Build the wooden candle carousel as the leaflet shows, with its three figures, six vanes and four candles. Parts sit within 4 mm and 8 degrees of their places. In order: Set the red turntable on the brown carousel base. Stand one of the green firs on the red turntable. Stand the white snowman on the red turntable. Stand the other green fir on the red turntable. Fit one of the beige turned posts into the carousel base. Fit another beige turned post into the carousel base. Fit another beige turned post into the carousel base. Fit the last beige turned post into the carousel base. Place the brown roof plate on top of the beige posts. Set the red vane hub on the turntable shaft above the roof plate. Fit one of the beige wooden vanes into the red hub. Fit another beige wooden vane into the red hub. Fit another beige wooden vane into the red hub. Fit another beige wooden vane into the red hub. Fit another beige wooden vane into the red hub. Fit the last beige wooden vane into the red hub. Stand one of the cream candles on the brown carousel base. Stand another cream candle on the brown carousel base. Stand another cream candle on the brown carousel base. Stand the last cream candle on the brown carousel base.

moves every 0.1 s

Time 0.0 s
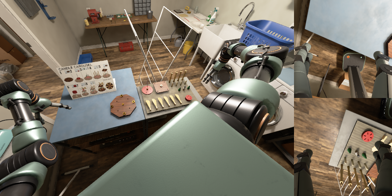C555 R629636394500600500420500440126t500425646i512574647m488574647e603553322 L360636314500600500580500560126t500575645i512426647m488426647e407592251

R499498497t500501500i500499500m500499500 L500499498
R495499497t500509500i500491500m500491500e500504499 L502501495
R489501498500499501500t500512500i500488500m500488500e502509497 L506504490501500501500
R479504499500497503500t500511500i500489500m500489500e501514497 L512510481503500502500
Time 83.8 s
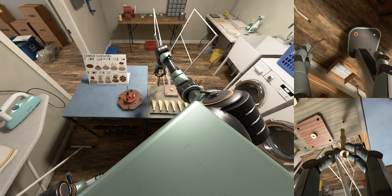C555 R525645410506599514406501534008t500487645i512512646m488512647e554601329 L421667226496600498581504558126t500575645i512426647m488426647e467618161

R445500491500484501500
R446501490500484502500
R446501489501485502500
R446500489502484501500
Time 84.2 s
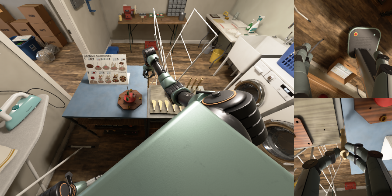C555 R501646406501599516401499511008t500487645i512512646m488512647e538604328 L421667226496600498581504558126t500575645i512426647m488426647e467618161

R447500490502484501500
R446500489502484501500
R446500488502484501500
R446500488503484501500
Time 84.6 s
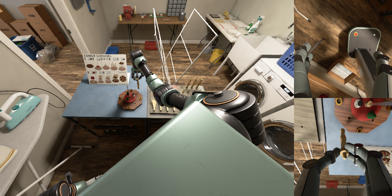C555 R478647402496598518401498486008t500487645i512512646m488512647e523603325 L421667226496600498581504558126t500575645i512426647m488426647e467618161

R448501487503484501500
R448503485503483501500
R451504485502483501500
R457507485500484500500
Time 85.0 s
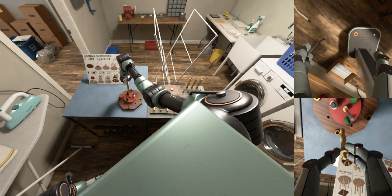C555 R455649397490598519408498462008t500487645i512512646m488512647e509600321 L421667226496600498581504558126t500575645i512426647m488426647e467618161

R466510487498487500500
R481512493499492500500
R493512498
R500507500
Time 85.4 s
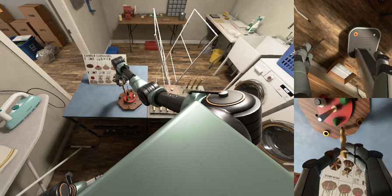C555 R448654394489598516412498453008t500487645i512512646m488512647e503595321 L422667226496600498581504558126t500575645i512426647m488426647e468618161

R501501500
hold
R501499499
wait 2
R502499500
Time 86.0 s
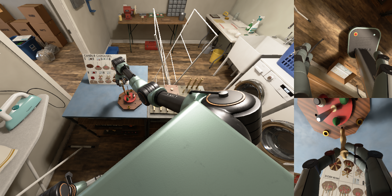C555 R448654394489598517412498453008t500487645i512512646m488512647e503595321 L421667226496600498581504558126t500575645i512426647m488426647e467618161

hold
hold
R501499499
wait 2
R501500498499500500500i500495499m500493497
R501500497
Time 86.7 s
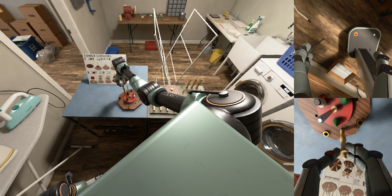C555 R448655394489598516412498453008t500487645i512512647m488512647e503595322 L421667226496600498581504558126t500575645i512426647m488426647e467618161

R501501498
R501502498
R501502499
hold
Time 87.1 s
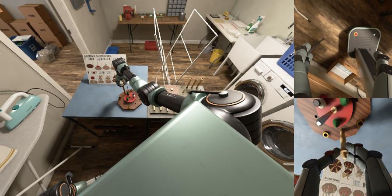C555 R448656394489598516412498453008t500487645i512512647m488512646e503595322 L421667226496600498581504558126t500575645i512426647m488426647e467618161

hold
hold
R501498499498500499500
R501498499497500499500
R500499500498500499500
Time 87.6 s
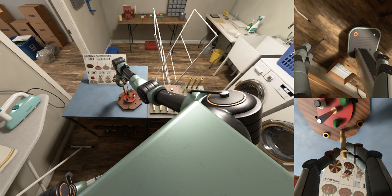C555 R448656394490599513412497453008t500487645i512512647m488512646e502593323 L421667226496600498581504558126t500575645i512426647m488426647e467618161

hold
hold
R501499498
hold
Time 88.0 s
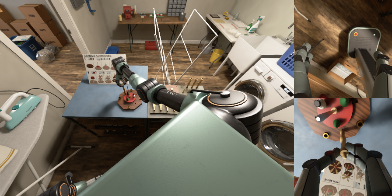C555 R448656394491599513412498453008t500487645i512512647m488512646e502592323 L421667226496600498581504558126t500575645i512426647m488426647e467618161

hold
hold
R501499498
hold
R501500498499500500500
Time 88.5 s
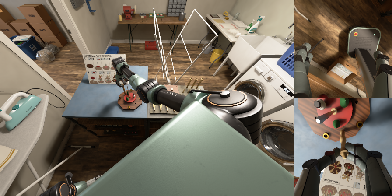C555 R448656394490599513412498453008t500487645i512512647m488512646e502592323 L421667226496600498581504558126t500575645i512426647m488426647e467618161

R501500499
R501500500
R501500499
R501500499
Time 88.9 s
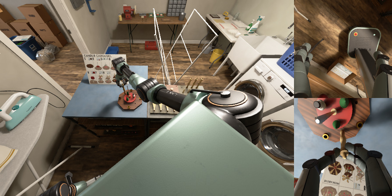C555 R448657394491599512412497453008t500487645i512512647m488512646e502591324 L421667226496600498581504558126t500575645i512426647m488426647e467618161

R501501499
R501502499
R501501499
hold
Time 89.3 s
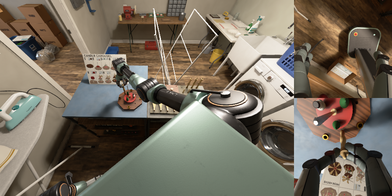C555 R448658394491599512412497453008t500487645i512512647m488512646e502591324 L421667226496600498581504558126t500575645i512426647m488426647e467618161

hold
R501501499i500494497m500494498
R501504499
R501505499
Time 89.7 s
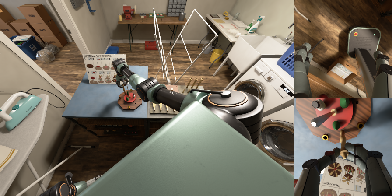C555 R448659394491599512412497453008t500487645i512512646m488512647e502591324 L421667226496600498581504558126t500575645i512426647m488426647e467618161

R501504499
R501502498
hold
hold
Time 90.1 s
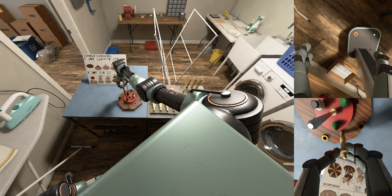C555 R448660394490599512412497453008t500487645i512512646m488512647e502590324 L421667226496600498581504558126t500575645i512426647m488426647e467618161

R501500499
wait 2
Rt500506498i500496499m500496499
Rt500502500i500499500m500498500
Rt500499500i500501500m500501500
Rt500498500i500502500m500502500
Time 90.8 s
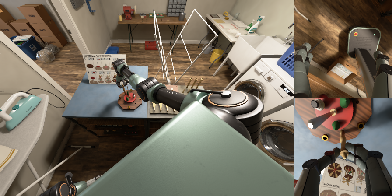C555 R448660394490599512412497453010t500486646i512512647m488513647e501590324 L421667226496600498581504558126t500575645i512426647m488426647e467618161

Rt500497500i500503500m500503500
Rt500496500i500504500m500504500
Rt500494500i500507500m500506500
hold
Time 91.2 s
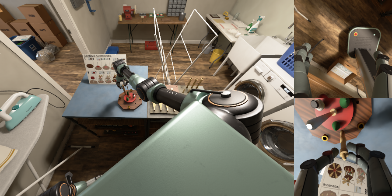C555 R448660394491599512412497453018t500482646i512517647m488517647e502590324 L421667226496600498581504558126t500575645i512426647m488426647e467618161

hold
hold
hold
R501496499
R501493498
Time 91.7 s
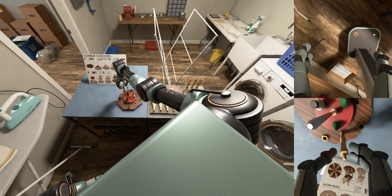C555 R448660394490599512412497453025t500479646i512521647m488521647e502590324 L421667226496600498581504558126t500575645i512426647m488426647e467618161

R502488497
R503484497
R504481497500501500500
R506481498499502501500
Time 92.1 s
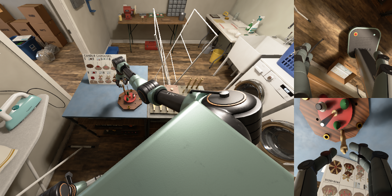C555 R449654393490599512412497453025t500479646i512521647m488521647e503594323 L421667226496600498581504558126t500575645i512426647m488426647e467618161

R511484502498504502500
R516489505497506502500
R523492508496507501500
R530494511496508501500t500498500i500501500m500501500
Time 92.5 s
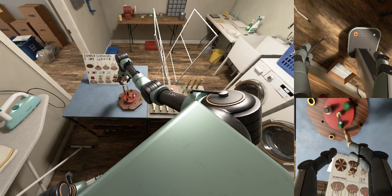C555 R455649395489599509408493461025t500479646i512521647m488521647e507595325 L421667226497600498581504558126t500575645i512426647m488426647e467618161

R536497512496509501500
R542499512496509501500i500501500
R548501511497508500500
R552501511497508499500
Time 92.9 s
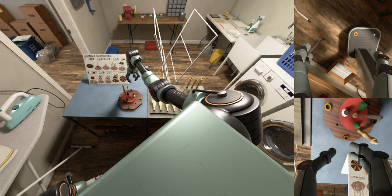C555 R473649400489599505404490473028t500477646i512522647m488521647e519598328 L421667226496600498581504558126t500575645i512426647m488426647e467618161

R555502510496508499500
R553502509497506499500
R554502509498506499500
R552501508498506499500
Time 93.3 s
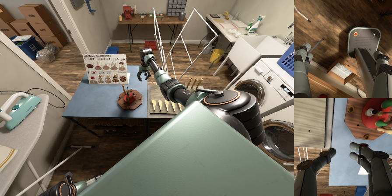C555 R496650405490600502402491484028t500477646i512522647m488521647e534600331 L421667226496600498581504558126t500575645i512426647m488426647e467618161

R548500507499506499500
R542500506499506499500
R535501505499505499500
R530500504500504499500
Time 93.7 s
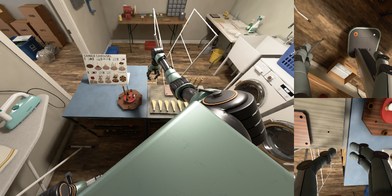C555 R514651408492600501401492493028t500477646i512522647m488521647e545599332 L421667226496600498581504558126t500575645i512426647m488426647e467618161

R524500502500503499500
R518499501500502500500
R513499501500502500500
R508499500
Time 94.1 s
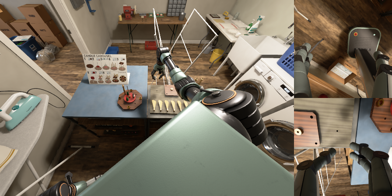C555 R523651409492600501400492497028t500477646i512522647m488521647e551598333 L421667226496600498581504558126t500575645i512426647m488426647e467618161

hold
hold
hold
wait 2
R499498498
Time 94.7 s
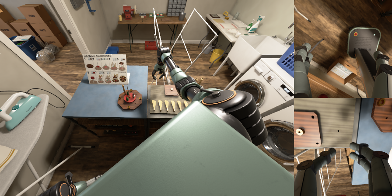C555 R524651409492600501400492497028t500477646i512522647m488521647e552598332 L421667226496600498581504558126t500575645i512426647m488426647e467618161

hold
hold
hold
B497497500
B489487501
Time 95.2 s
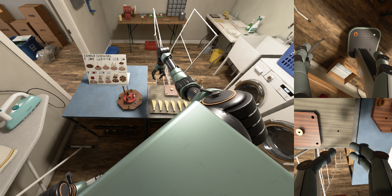C555 R524651409492600501400492497028t500477646i512522647m488521647e552598332 L422667226497600498581504558126t500575645i512426647m488426647e468618161

B479475501
B472467501
B470465501
B474471501
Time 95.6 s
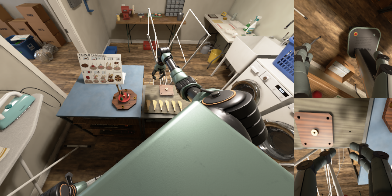C555 R524651409492600501400492497028t500477646i512522647m488521647e552598332 L422667226496600498581504558126t500575645i512426647m488426647e467618161

B484482500
hold
hold
hold
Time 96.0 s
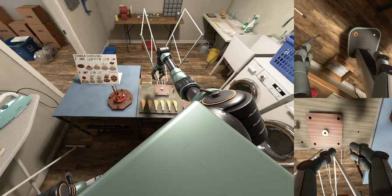C555 R522651409492600501400492497028t500477646i512522647m488521647e550598332 L420667226496600498581504558126t500575645i512426647m488426647e465618161

hold
hold
hold
hold
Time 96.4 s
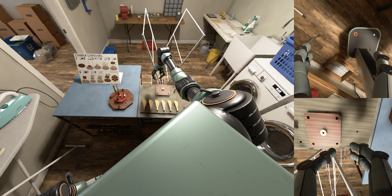C555 R524651409492600501400492497028t500477646i512522647m488521647e551598332 L421667226496600498581504558126t500575645i512426647m488426647e467618161

hold
hold
hold
R508498499500501500500
